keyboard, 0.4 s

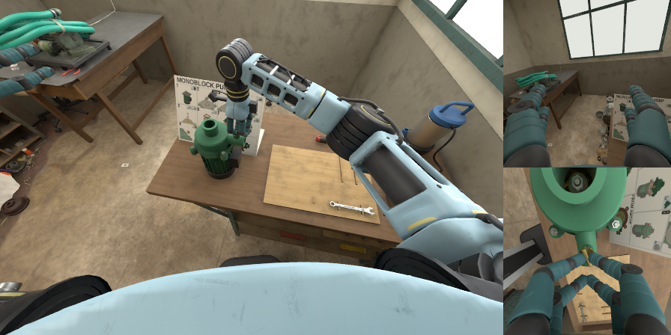R -35 410 403, 0 100 0, 32 0 95, 2, tips 18 -9 129, 19 9 129, -19 5 130, -19 -6 130. L -456 147 320, -12 7 99, 98 14 11, 112, tips 19 66 131, 19 -66 131, -19 -66 131, -19 66 131. Base. Camera 674, 0 85 53, 100 0 0

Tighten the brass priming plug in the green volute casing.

R> a2 s4 e15 x2
